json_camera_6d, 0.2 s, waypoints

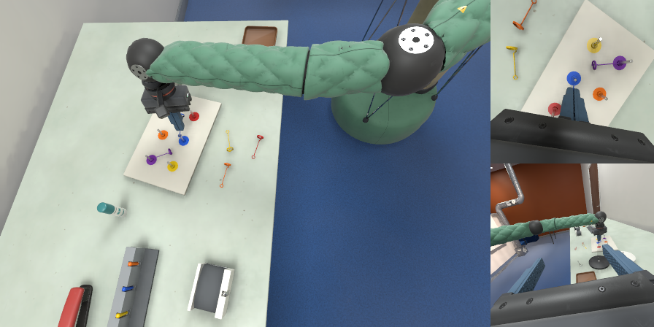R 57 -710 655, -11 96 -24, -99 -8 14, 110. L -186 -107 737, 11 56 82, -99 4 11, 0. Camera 692, -12 -32 -94
{"right": {"position": [0.057, -0.710, 0.655], "rotation": [-0.114, -0.252, -0.961, -0.987, -0.083, 0.138], "gripper": 0.110}, "left": {"position": [-0.186, -0.107, 0.737], "rotation": [-0.028, 0.828, -0.560, -0.993, 0.041, 0.110], "gripper": 0.000}}

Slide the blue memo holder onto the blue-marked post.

{"right": {"position": [0.057, -0.709, 0.655], "rotation": [-0.112, -0.252, -0.961, -0.987, -0.083, 0.137], "gripper": 0.110}, "left": {"position": [-0.187, -0.107, 0.739], "rotation": [-0.027, 0.828, -0.560, -0.993, 0.042, 0.110], "gripper": 0.000}}
